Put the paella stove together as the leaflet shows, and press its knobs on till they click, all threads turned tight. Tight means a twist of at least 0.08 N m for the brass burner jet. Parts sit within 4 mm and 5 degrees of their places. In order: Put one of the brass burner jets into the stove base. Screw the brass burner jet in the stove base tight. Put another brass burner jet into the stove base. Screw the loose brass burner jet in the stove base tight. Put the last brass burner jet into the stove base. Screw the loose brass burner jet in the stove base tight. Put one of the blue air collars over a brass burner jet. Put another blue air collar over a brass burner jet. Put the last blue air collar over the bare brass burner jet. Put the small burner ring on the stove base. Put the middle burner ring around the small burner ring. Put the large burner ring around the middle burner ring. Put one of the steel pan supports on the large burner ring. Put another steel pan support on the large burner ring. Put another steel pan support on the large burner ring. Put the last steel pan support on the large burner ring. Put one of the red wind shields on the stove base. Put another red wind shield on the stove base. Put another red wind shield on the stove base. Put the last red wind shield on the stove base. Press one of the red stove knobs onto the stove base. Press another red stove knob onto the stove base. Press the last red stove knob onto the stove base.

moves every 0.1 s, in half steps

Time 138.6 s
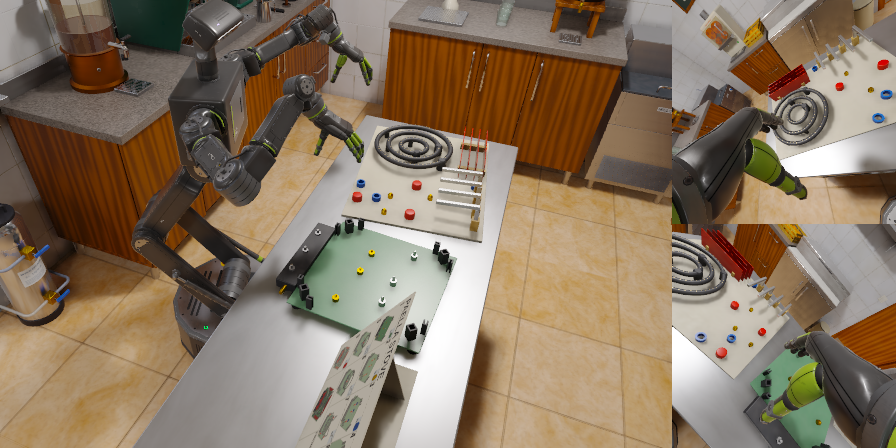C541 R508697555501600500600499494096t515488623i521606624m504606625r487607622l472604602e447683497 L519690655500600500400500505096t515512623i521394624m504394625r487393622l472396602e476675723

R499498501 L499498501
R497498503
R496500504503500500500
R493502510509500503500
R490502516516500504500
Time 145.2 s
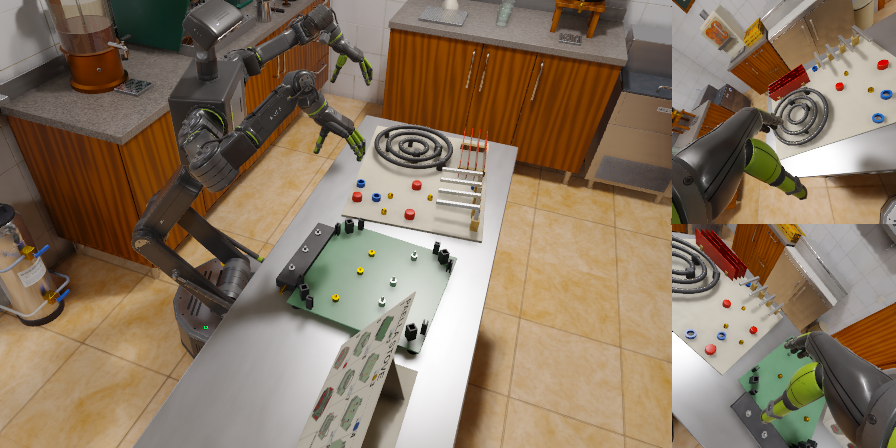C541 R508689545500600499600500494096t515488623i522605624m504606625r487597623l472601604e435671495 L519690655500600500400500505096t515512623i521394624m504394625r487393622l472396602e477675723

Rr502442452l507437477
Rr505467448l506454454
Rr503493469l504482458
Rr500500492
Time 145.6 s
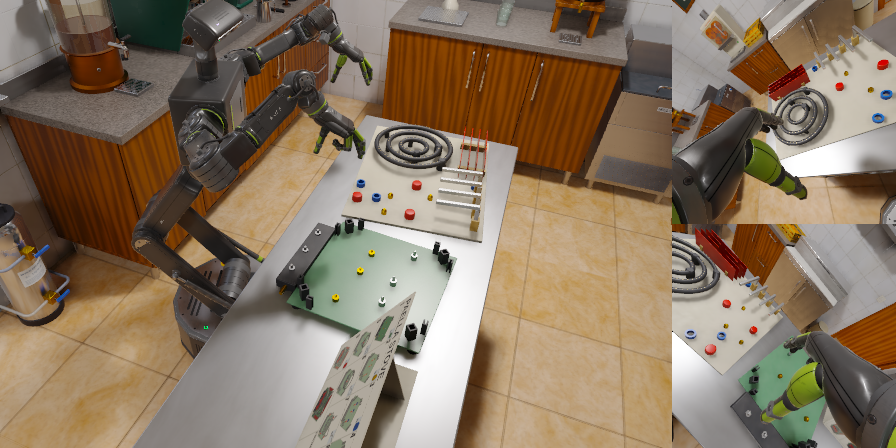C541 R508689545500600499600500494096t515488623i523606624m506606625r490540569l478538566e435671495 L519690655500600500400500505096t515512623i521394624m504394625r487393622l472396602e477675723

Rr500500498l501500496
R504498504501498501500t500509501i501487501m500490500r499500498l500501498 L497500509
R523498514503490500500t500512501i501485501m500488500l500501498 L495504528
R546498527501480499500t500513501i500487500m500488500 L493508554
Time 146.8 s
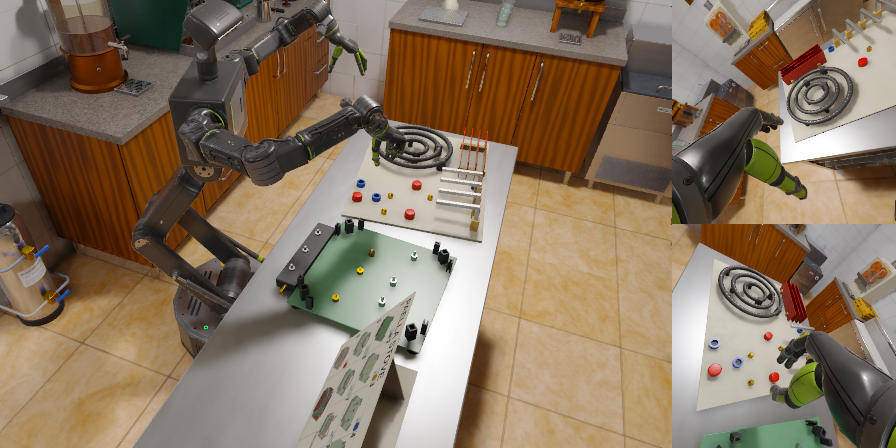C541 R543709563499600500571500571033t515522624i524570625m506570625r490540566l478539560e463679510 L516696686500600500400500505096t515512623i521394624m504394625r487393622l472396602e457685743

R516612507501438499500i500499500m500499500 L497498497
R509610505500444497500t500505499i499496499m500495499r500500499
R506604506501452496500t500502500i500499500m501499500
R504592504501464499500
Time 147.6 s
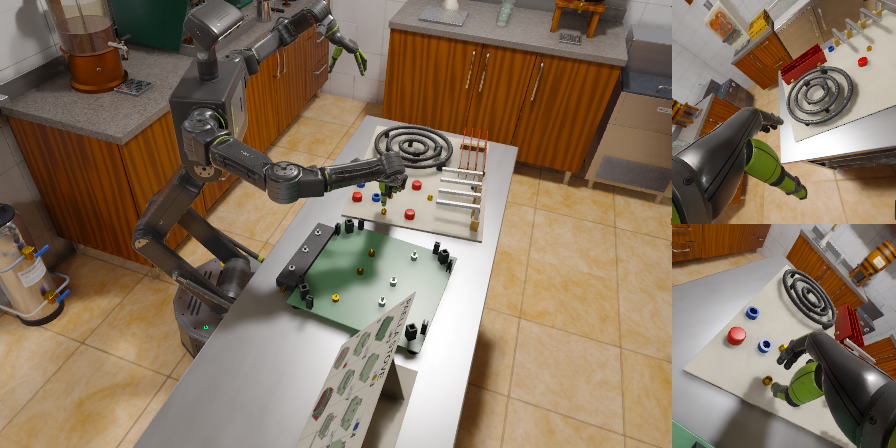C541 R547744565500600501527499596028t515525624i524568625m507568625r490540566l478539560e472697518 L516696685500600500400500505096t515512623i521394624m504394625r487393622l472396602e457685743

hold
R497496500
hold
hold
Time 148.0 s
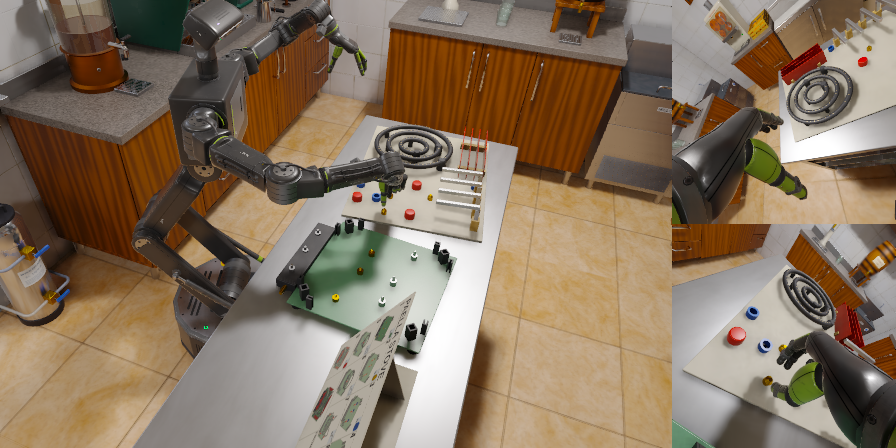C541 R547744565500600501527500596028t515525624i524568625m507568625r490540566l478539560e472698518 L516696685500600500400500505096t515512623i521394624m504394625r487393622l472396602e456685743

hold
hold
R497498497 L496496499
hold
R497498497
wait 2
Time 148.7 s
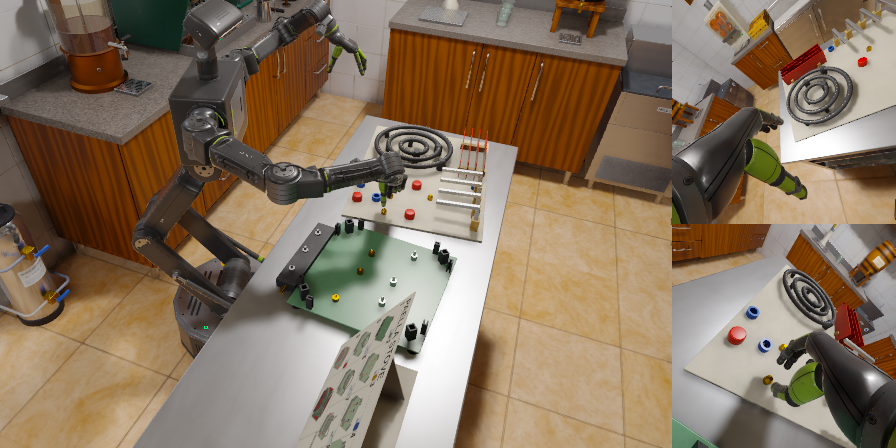C541 R547744564500600501527500596028t515525624i524568625m507568625r490540566l478539560e472698518 L516696685500600500400500505096t515512623i521394624m504394625r487393622l472396602e456685743

R499512499499498499500
R499528499
R499540499500498497500
R500540500
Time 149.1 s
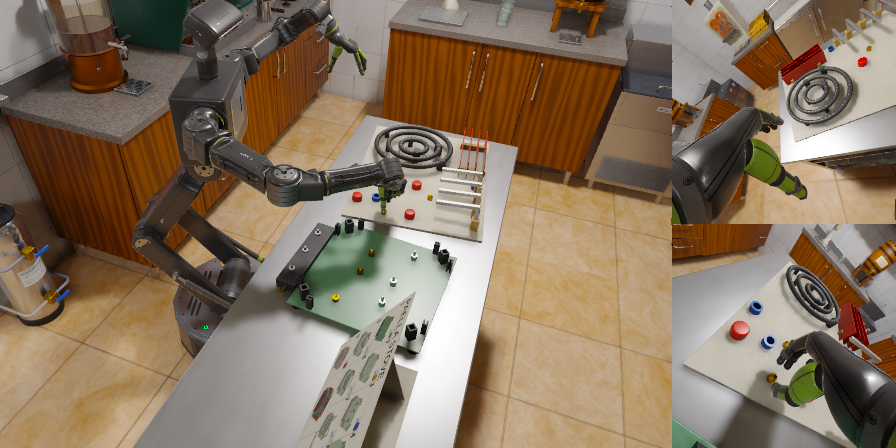C541 R547749564501600500526500597028t515525624i524568625m507568625r490540566l478539560e472700518 L516696685500600500400500505096t515512623i521394624m504394625r487393622l472396602e456685743

R499536499499500499500
R497524500
R497512500
hold
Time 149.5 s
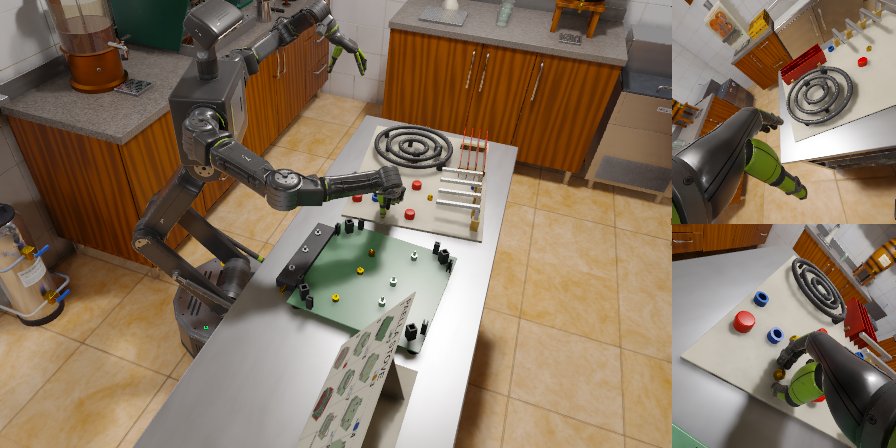C541 R547755564501600499526500597028t515525624i524568625m507568625r490540566l478539560e472703518 L516696685500600500400500505096t515512623i521394624m504394625r487393622l472396602e457685743

hold
hold
Rt500505500i500495500m500495500
hold
Rt500506500i500495500m500495500
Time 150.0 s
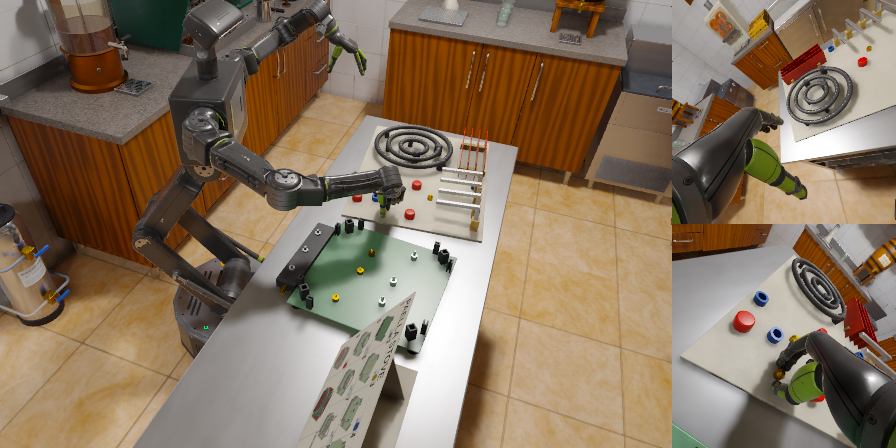C541 R547755564501600499526500597020t515529625i524564625m507564625r490540566l478539560e472703518 L516696685500600500400500505096t515512623i521394624m504394625r487393622l472396602e457685743

Rt500505500i500495500m500495500
Rt500505500i500495500m500495500
Rt500505500i500495500m500495500
Ri500495500
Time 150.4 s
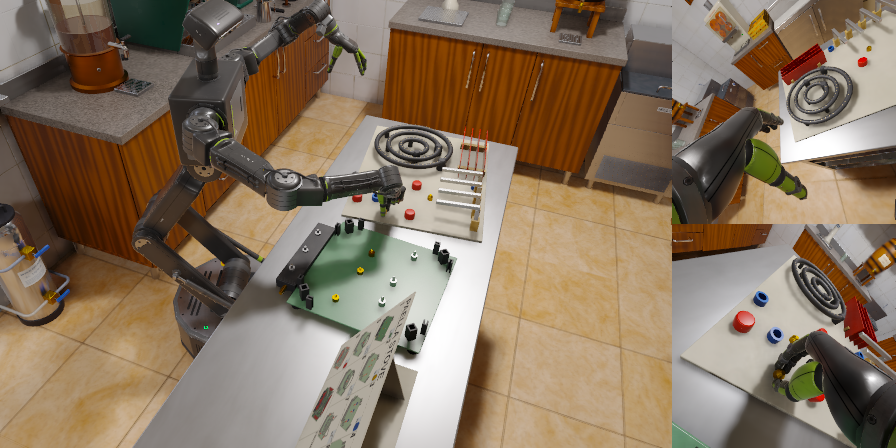C541 R547755564501600499526500597013t515532625i524559626m507559626r490540566l478539560e472703518 L516696685500600500400500505096t515512623i521394624m504394625r487393622l472396602e457685743

Rt500503499i500499499m500499499
Rt500508498i499498499m500497499
Rt501512496i499496498m499495497r500500497l501500497
Rt501514495i499495498m499494497
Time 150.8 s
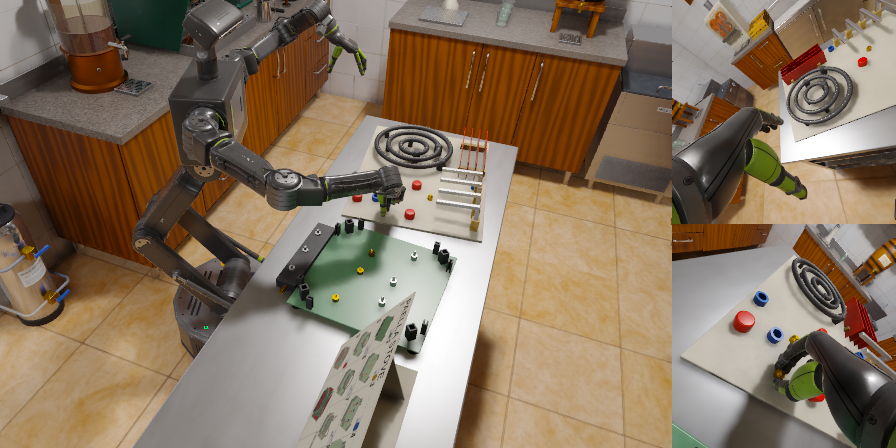C541 R547755564501600499526500597010t515534625i524559625m506559625r490540564l479539558e472703518 L516696685500600500400500505096t515512623i521394624m504394625r487393622l472396602e457685743

Rt501513496i499494498r500500497
Rr500500497l501500498
Rt501511497m500494498l501500498
Rr500500497l500500498
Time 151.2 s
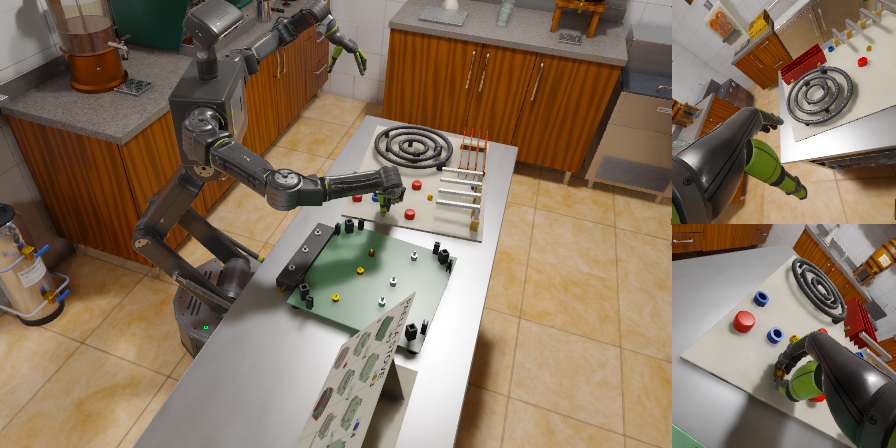C541 R547755564501600499526500597009t515535624i524559625m506559625r490540561l479539555e472703518 L516696685500600500400500505096t515512623i521394624m504394625r487393622l472396602e457685743

Rr500500497l500500498
hold
R499492499r500501498l500501498
R499478499
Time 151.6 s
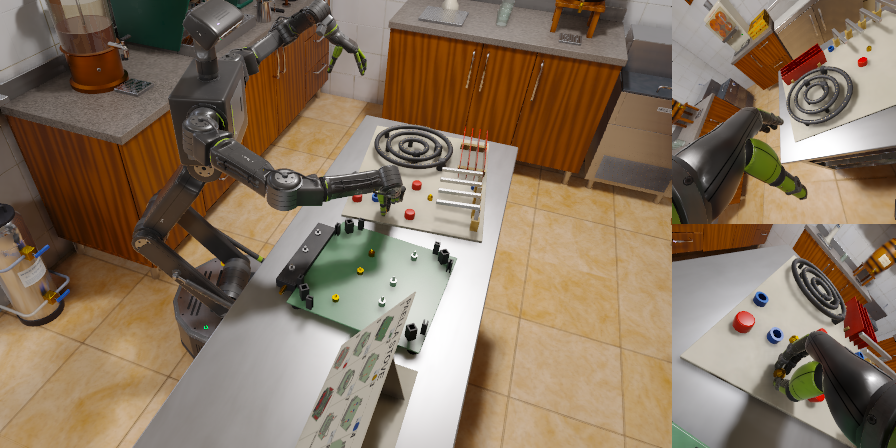C541 R547754564501600499526500597009t515534624i524559625m506558625r490540558l479540553e472703518 L516696685500600500400500505096t515512623i521394624m504394625r487393622l472396602e457685743

R497462500e500476497
R497448500r500501499l500501499
R497442500
R497442500
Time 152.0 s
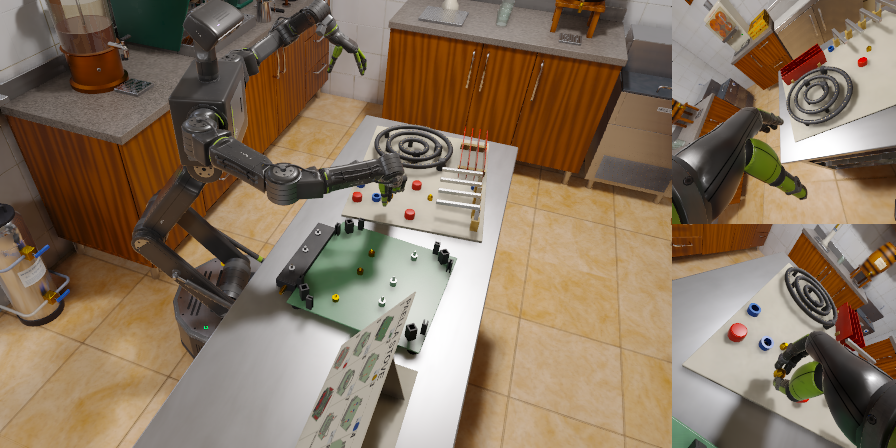C541 R547744564501600499526500597009t515534624i524559625m506558625r490541557l478541552e472698518 L516695685500600500400500505096t515512623i521394624m504394625r487393622l472396602e457685743

R497460500i499493498r499501499l500501499
R499480499 L499498499
hold
Ri498494498r500502499
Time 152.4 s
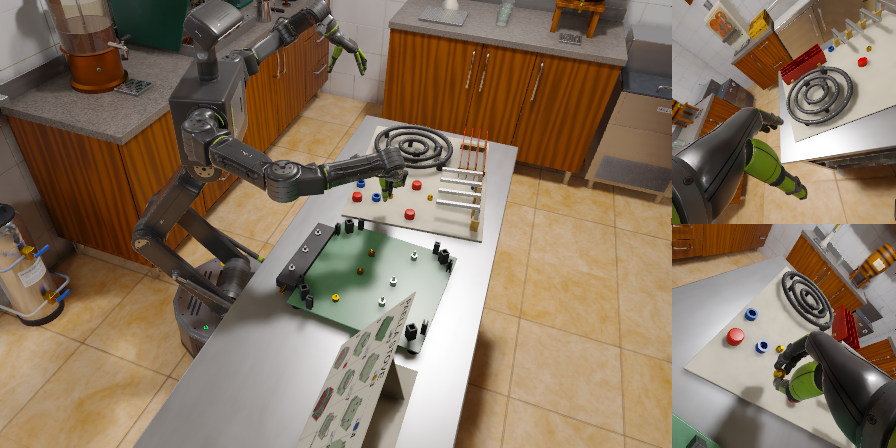C541 R547740564501600499526500597009t515534624i524558625m506558625r490542556l478542551e472696518 L516695685500600500400500505096t515512623i521394624m504394625r487393622l472396602e457685743

hold
B500497500
B501487501
B501474503
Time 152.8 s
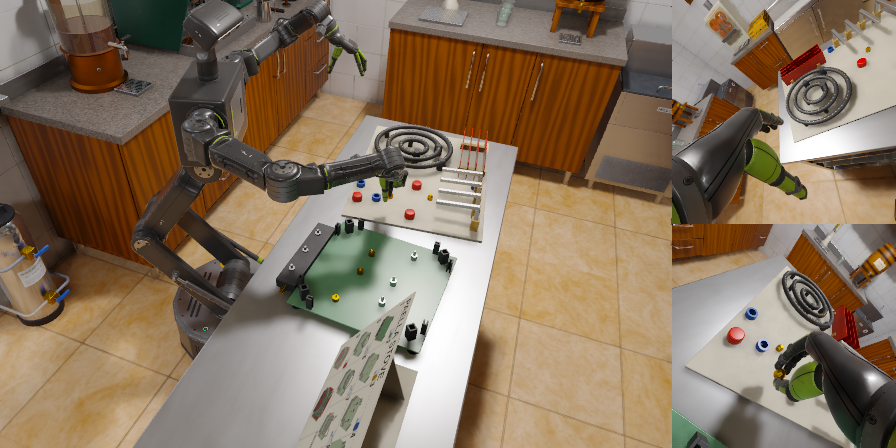C541 R547740563501600499526501597009t515534624i524558625m506558625r490543556l478542551e472696516 L515696684500600499400500504096t515512623i521394624m504394625r487393622l472396602e457685741

L498494487501500499500 B502461504
L497494483 B502451504
B502445504
B502444505
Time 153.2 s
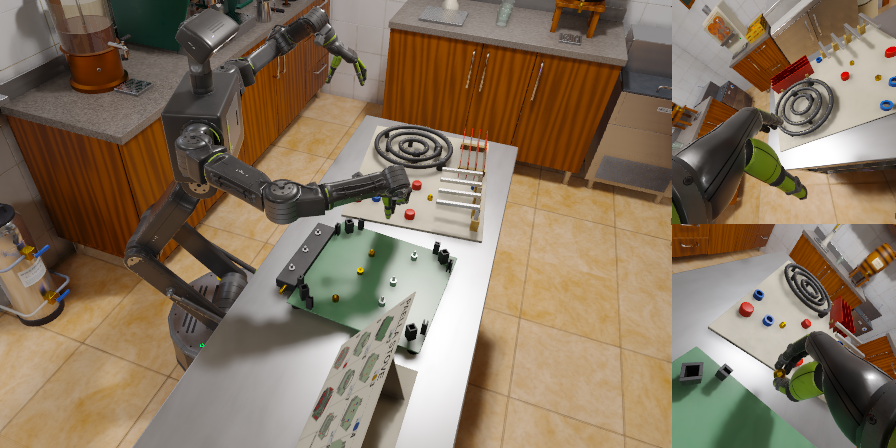C541 R548741541501600500525500597009t515534624i524558625m506558625r490543556l478542551e473696497 L514695661501600500400501503096t515512623i521394624m504394625r487393622l472396602e456685722

B503447505
B503452505
B502462504
B501474502
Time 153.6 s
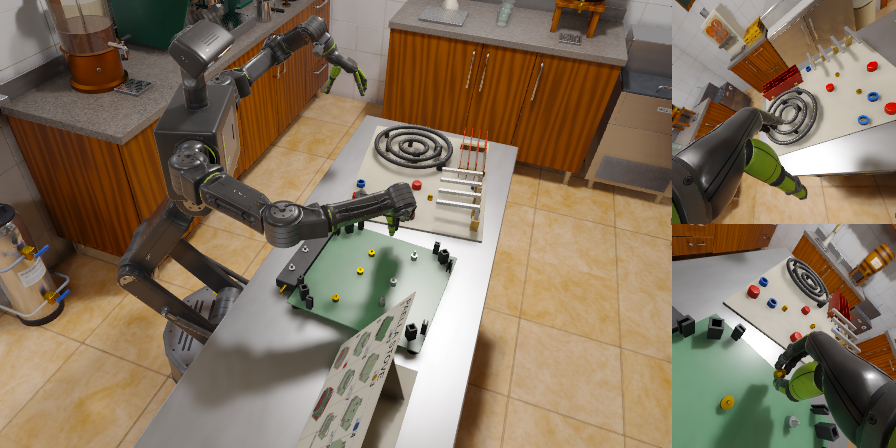C541 R549741524501600500523500597009t515534624i524558625m506558625r490543556l478542551e475696477 L514695643501600500400501502096t515512623i521394624m504394625r487393622l472396602e453685702

B500488501
hold
hold
hold
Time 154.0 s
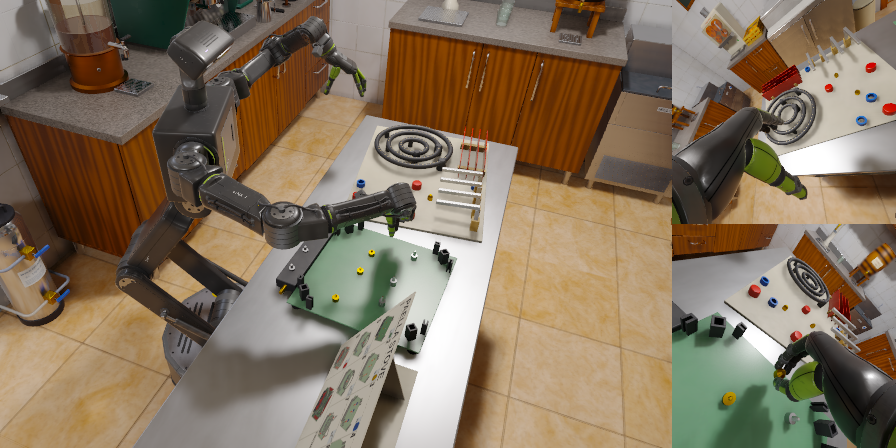C541 R548740524501600499523501597009t515534624i524558625m506558625r490543556l478542551e475696475 L513696644501600499400501502096t515512623i521394624m504394625r487393622l472396602e452685700

hold
hold
hold
hold
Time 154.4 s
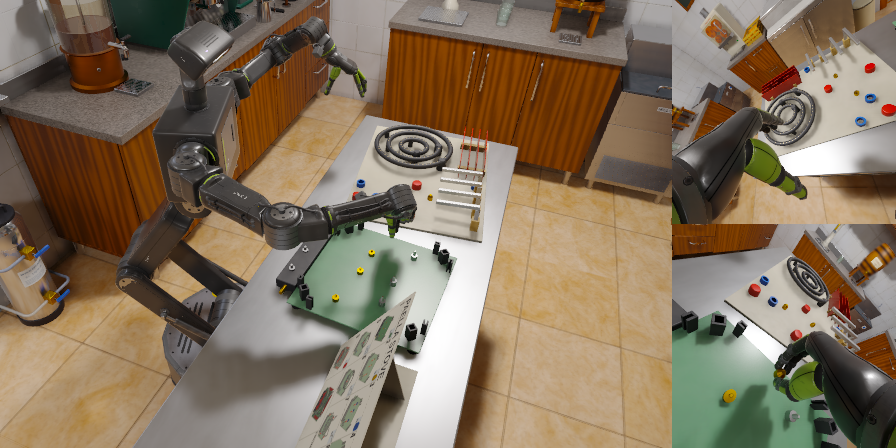C541 R549740523501600500523500597009t515534624i524558625m506558625r490543556l478542551e475696474 L514695643501600500400501502096t515512623i521394624m504394625r487393622l472396602e453685699

hold
R486498486500494500500
R471498467500484500500
R456500447500472500500
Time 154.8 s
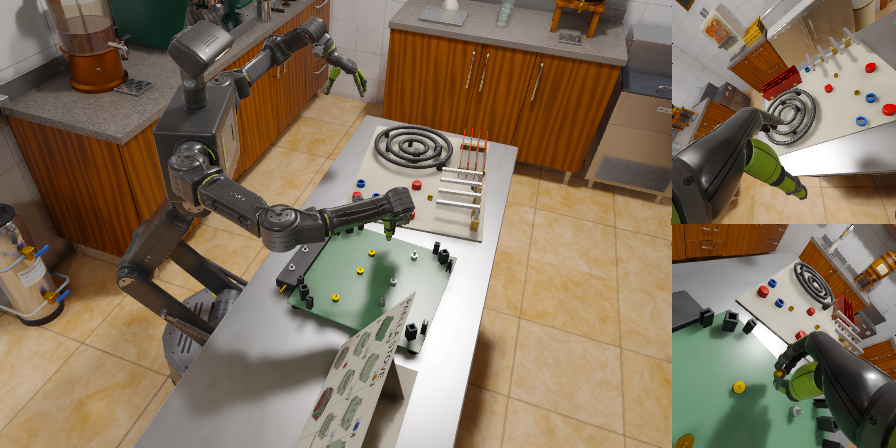C541 R545740519501600499515500599009t515534624i524558625m506558625r490543556l478542551e473696472 L514695643501600500400501502096t515512623i521394624m504394625r487393622l472396602e453685699

R445500436500460500500
R436500425500450500500
R433500422500446500500
R436502428500452500500e478498476
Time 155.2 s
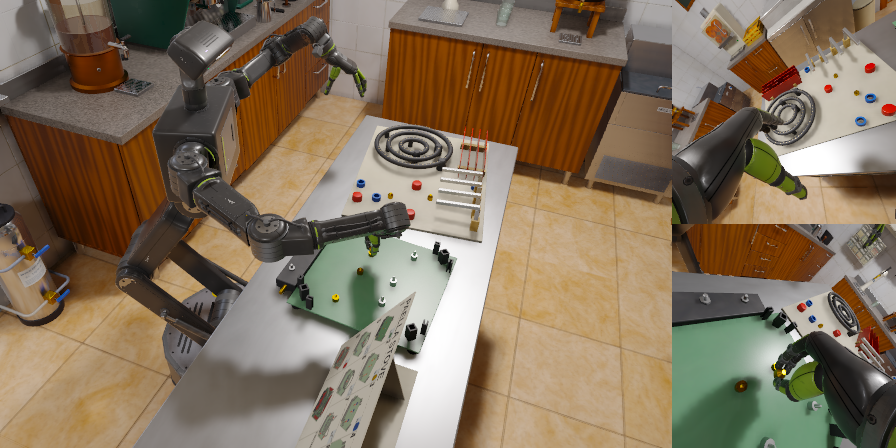C541 R532741503502600500480501598009t515534624i524558625m506558625r490543556l478542551e468698466 L514695643501600500400501502096t515512623i521394624m504394625r487393622l472396602e453685700

R445504436499462501500e478496479
R464512460499478501500e483502486
R481522482e494508494
R493516493500498503500
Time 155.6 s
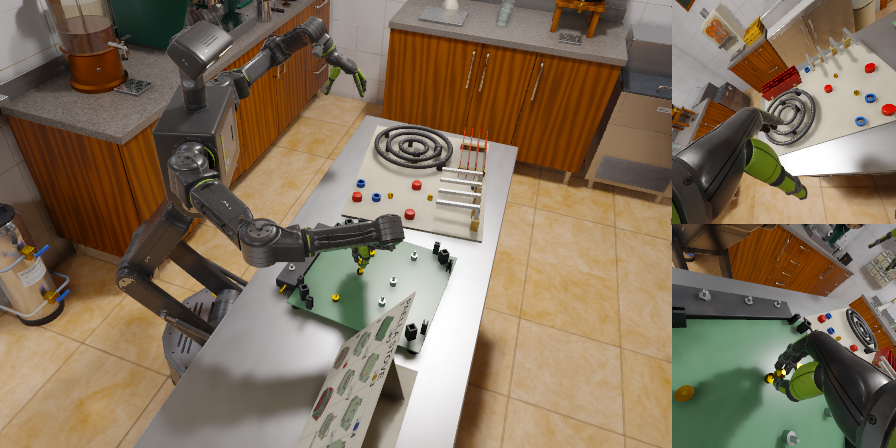C541 R525745495501600499466501594009t515534624i524558625m506558625r490543556l478542551e464698462 L514695643501600500400501502096t515512623i521394624m504394625r487393622l472396602e453685699

R499504499
R499498501t503511497i499493498
L497498500
hold
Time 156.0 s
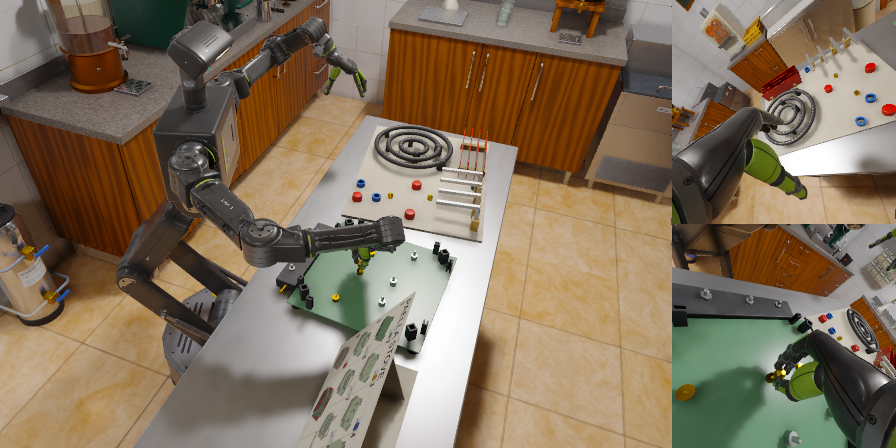C541 R525745495501600500466500594009t516534624i524558626m506558625r490543556l478542551e464699462 L514695643501600500400501502096t515512623i521394624m504394625r487393622l472396602e453685699

hold
hold
R499500499499498501500
R499502499
R497504500
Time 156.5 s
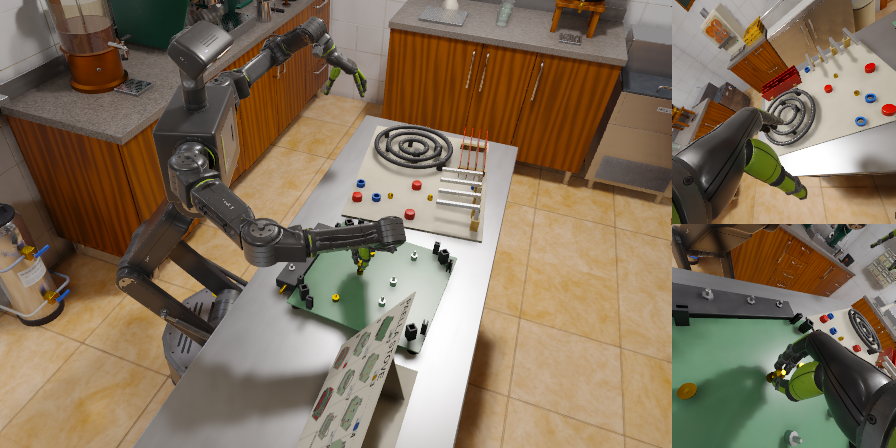C541 R525745495500600499465501594009t516534625i524558626m506558625r490543556l478542551e464699463 L514695643501600500400501502096t515512623i521394624m504394625r487393622l472396602e453685699

R497506500
R497506500
R497508500
R497510500
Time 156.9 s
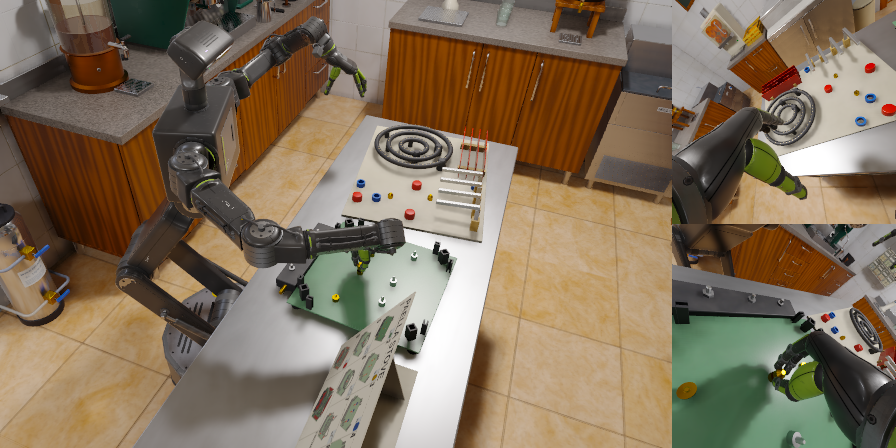C541 R525747495500600499465501594009t516534625i524558626m506558625r490543556l478542551e464700463 L514695643501600500400501502096t515512623i521394624m504394625r487393622l472396602e453685699

R497510500
R497498500
Rt501512496m500496498
hold
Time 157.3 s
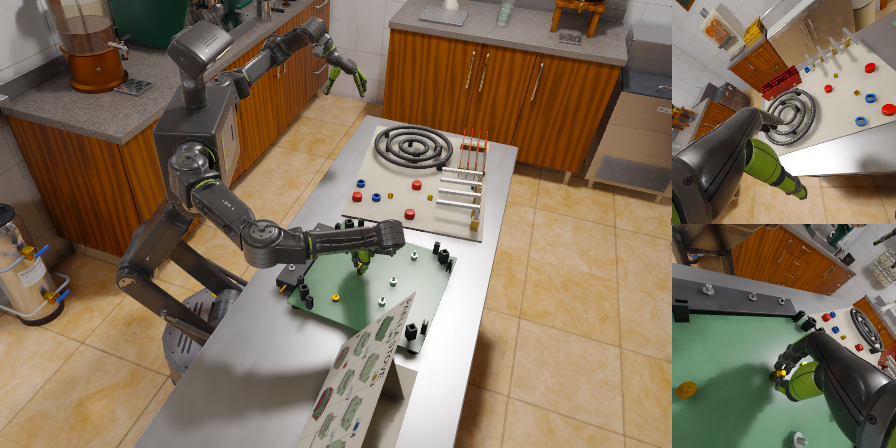C541 R525748495500600499465501594009t515534624i524557625m506558625r490543556l478542551e464700463 L514695643501600500400501502096t515512623i521394624m504394625r487393622l472396602e453685699

hold
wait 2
R497498500500506500500
R496498502499530499500t502518494i498491496m500494497
R493500504500560497500t502520493i497489495m500492497
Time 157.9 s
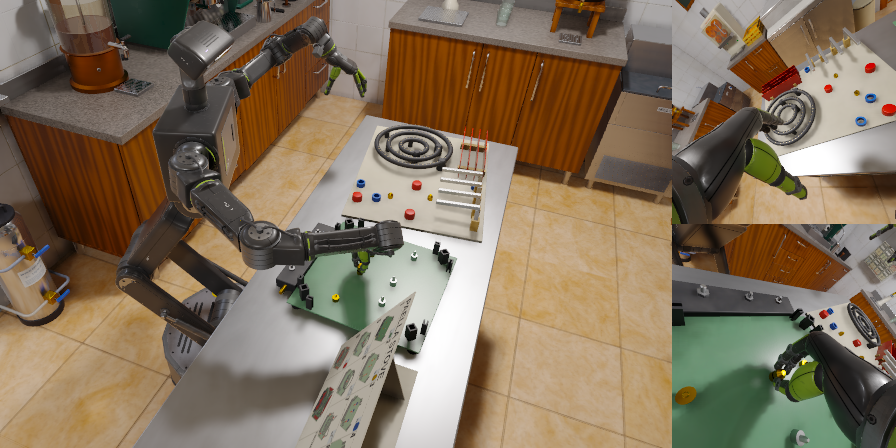C541 R525748495500600499475501597009t515534624i524557625m506558625r490543556l478542551e462700461 L514696643501600500400501502096t515512623i521394624m504394625r487393622l472396602e453685699

R492500503500586497500
R494498503500600500500t505521493i498491497e420490448
R496498502500600500500
R496498502501598499500
